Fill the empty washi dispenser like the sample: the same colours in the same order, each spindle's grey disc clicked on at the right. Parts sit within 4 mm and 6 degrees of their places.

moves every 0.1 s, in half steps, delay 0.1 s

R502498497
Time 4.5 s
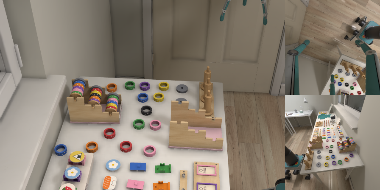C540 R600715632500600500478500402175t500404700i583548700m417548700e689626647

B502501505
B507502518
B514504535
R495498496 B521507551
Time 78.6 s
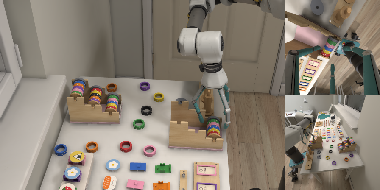C540 R562751520515598486598483487087t500445700i542524699m460523699e564679617

R455404556506502505500t500504500
R434444580508502506500t500504500
R419486599506502505500t500505500
R414514606506502505500t500504500
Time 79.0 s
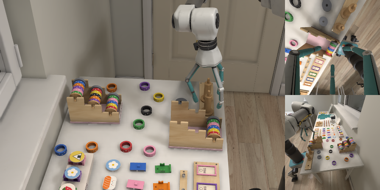C540 R554736529512599489598486485084t500449700i541524699m460524699e567670621

R413534607505502506500t500503500
R414542606505502506500
R413546604505502506500
R413546604505502506500
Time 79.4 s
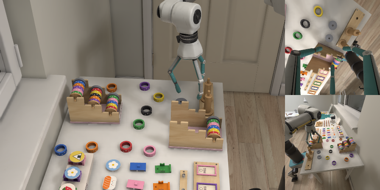C540 R539741547510599491598489484082t500452700i541524699m460524699e577669628

R413546604507502508500
R414546606507502508500
R415546604507502508500
R414546603505502506500e505498504
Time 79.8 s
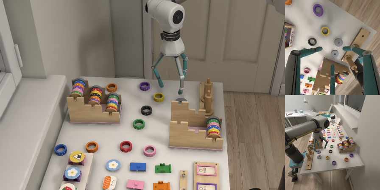C540 R524749564507600494598492483082t500452700i541524699m460524699e582669631

R414546603505502506500
R413546604507502508500
R413546604507502508500
R418548601507502508500
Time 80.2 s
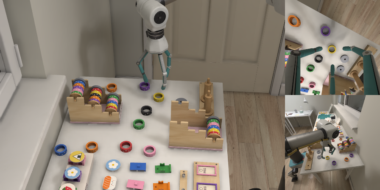C540 R510757581504600497598496482082t500452700i541524699m460524699e582669631

R432554582505502506500
R452558559505502506500
R473554532
R489542514
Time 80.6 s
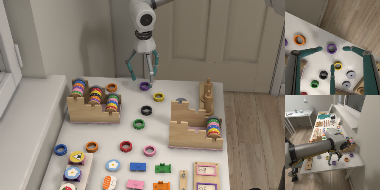C540 R499767595501600499598499480082t500452700i541524699m460524699e579672628

R498524503
hold
hold
hold
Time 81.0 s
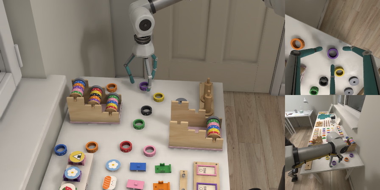C540 R498771596500600500598500480082t500452700i541524699m460524699e578674628

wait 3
R502496497
hold
hold
R504510498500502500500t500506500i495497500m505497500
R507520498t500511500i490494500m510494500
R507524498t500512500i490494500m510494500
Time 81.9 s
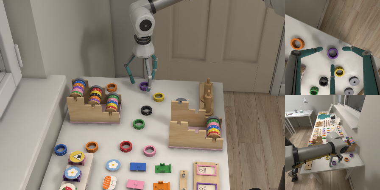C540 R498772596500600500598500480076t500456700i539523699m462522699e578674628

Rt500512500i490494500m510494500
R504504498t500512500i490494500m510494500
Rt500512500i490494500m510494500
Rt500502500i499499500m501499500
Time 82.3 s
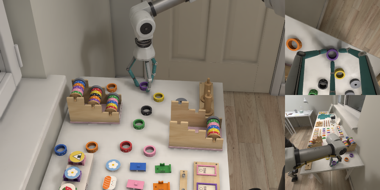C540 R498775596500600500598500479045t500472700i526515699m475514699e578675627

Rt500507498i491495498m508495498
Rt500515495i482489494m518489494
R501490498t500522493i473484490m527485490
R501474498
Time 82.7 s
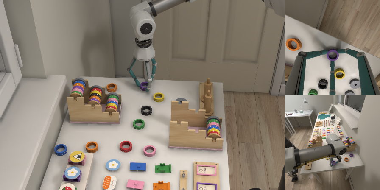C540 R498775596500600500598500479037t500476699i523513699m478513699e578675627

R505452496
R524428488m525484491
R549412479500498500500
R578414467
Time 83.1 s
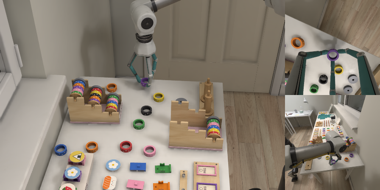C540 R500768595500600500598500479036t500477698i523513699m479513699e579673629

R600424458500496500500
R612434452
R619438450498496499500
R619440450500496497500
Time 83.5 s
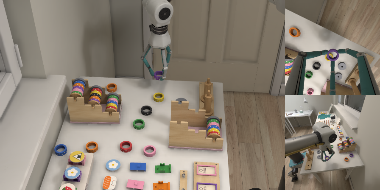C540 R515756589499600500598501481036t500477698i523513699m479513699e589667634

R619440450
R617442449500496497500i473486490
R617442449
R619442450498496499500
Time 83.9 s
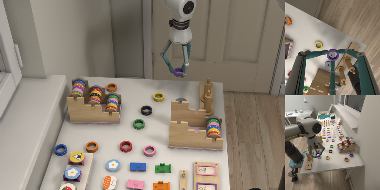C540 R534746581500600500599500483036t500477698i522513699m479513699e600662638

R617444449
R616460450500496497500
R605484455500496497500
R574520469
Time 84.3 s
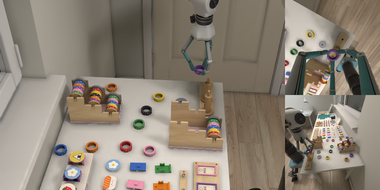C540 R550739574499600500599501485036t500477698i522513699m479513699e609658640

R542546482
R516552492t500518495i474485490m525485490
R502542497
R501524498
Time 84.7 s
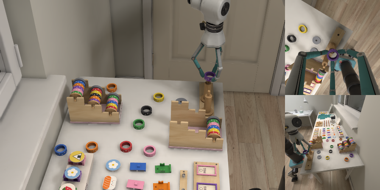C540 R560745570501600500599499486036t500477698i522513699m479513699e611658641

R501510498
hold
hold
hold
R499508502
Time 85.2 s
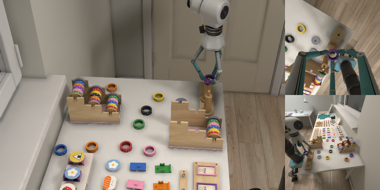C540 R560747570501600500599499486036t500477698i522513699m479513699e611658641

R495522504
R496548502
R497572500
R500588497
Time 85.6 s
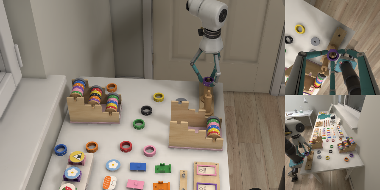C540 R559752571501600500599499486036t500477698i522513699m479513699e610659640

R501590498
R502574497
R503554500
R502528497
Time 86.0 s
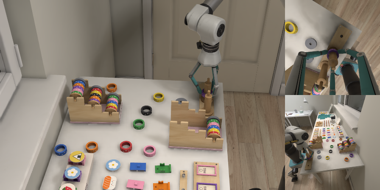C540 R559766571501600500599499486036t500477698i522513699m479513699e605662640

hold
R502502497
hold
hold
hold
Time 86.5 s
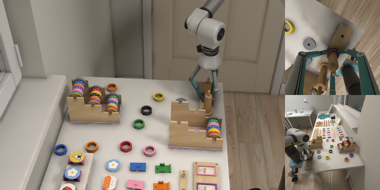C540 R559769571501600500599499486036t500477698i522513699m479513699e604663639

R501500498t500509498i487492496m513492496
R501504498t500501500i500500501m500500501
Rt500499500i501501500m499500500
R501502498t500499500i501501500m499501500
Rt500498499i501501499m499501499
R501492498t500498500i502501500m498501500
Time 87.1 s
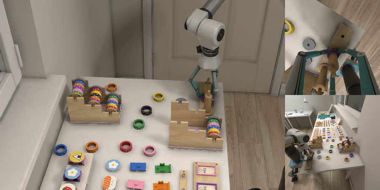C540 R559770571501600500599499486041t500475699i524514699m477514699e604664639

R501476498t500491500i507504500m492504500
R501452498t500488501i509505500m490505500
R501418498
R498390499i504502500
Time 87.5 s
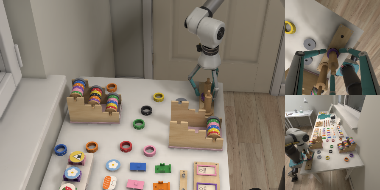C540 R559767571501600500599499486056t500466699i530518699m470517699e605663639

R479378504t500498500
R453384509
R418416518
R391452525
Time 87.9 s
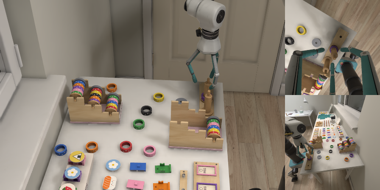C540 R556749572500600500599500486065t500461699i534520699m466519699e609659640

R375486528e440520487
R369508530e431522482
R370522532500500503500e430520477
R371530530
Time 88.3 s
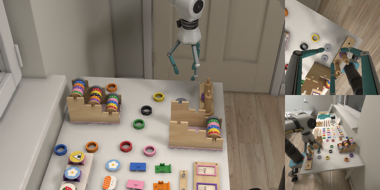C540 R537744576501600499599499486065t500461699i534520699m466519699e599662638

R371532530
R371532530
R370532532
R370532532
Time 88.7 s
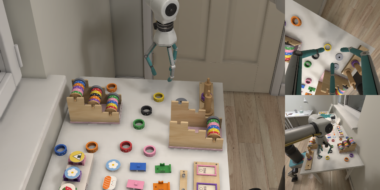C540 R515750581501600499599499486065t500461699i534520699m466519699e587666633

R371532530
R371532530
R371534530
R371534530502498504500
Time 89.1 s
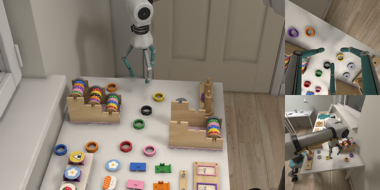C540 R494755587501600499599499486065t500461699i534520699m466519699e574671625

R373534531
R377536529
R402544523
R431550515
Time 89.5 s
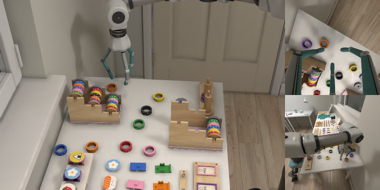C540 R473761592501600499599499487065t500461699i534520699m466519699e559676613

R464548508
R485538503
hold
R503508500
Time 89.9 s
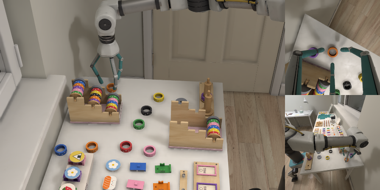C540 R463770594500600499599500487065t500461699i534520699m466519699e552679603

hold
hold
hold
hold
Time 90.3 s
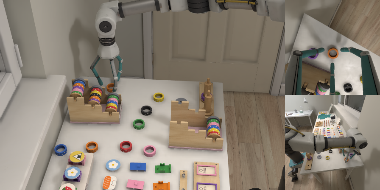C540 R463771595499600500599501487065t500461699i534520699m466519699e552680603

hold
R506510499501502498500t500505500i496497500m504498500
R508524499t500511500i491494500m509495500
R508526499t500511500i490494500m510494500
R506516499t500511500i490494500m510494500
R502504497500500500500t500501500i498499500m502499500
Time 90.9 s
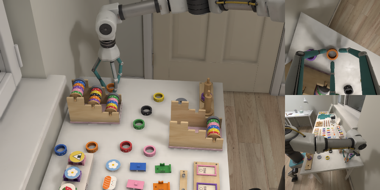C540 R464774595500600500599500486047t500470699i526515699m473515699e552681602

R502498497t500508498i490495497m510495497
R502496497t500515496i481489494m519489494
R503490500t500521494i475486491m525485491
R503470500t500519494
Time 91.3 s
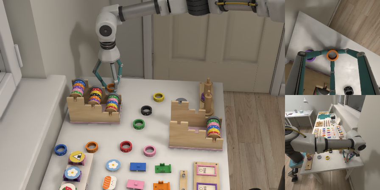C540 R464775595501600500599500486038t500475699i522513699m478513699e551682602

R508448496i476486491
R533426490
R565416481t500517495e549460568
R599424475e570460586
